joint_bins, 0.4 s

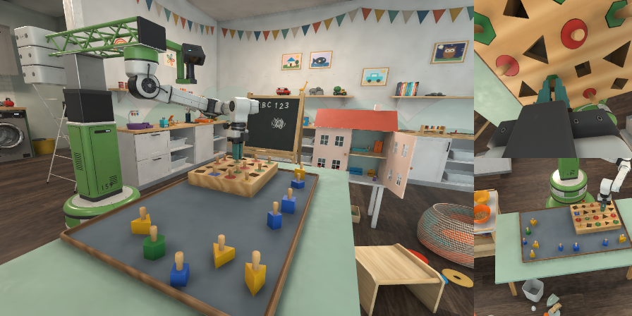R joints -69 76 89 103 -77 -94 -20, 752 120 821, 0 0 -100, -22 -97 0, 12. Torso joints 321. Base. Camera 1152 -730 1050, -41 88 -24, 90 43 3

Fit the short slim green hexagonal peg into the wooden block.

128 128 128 128 128 128 128 60 128 128 128 128
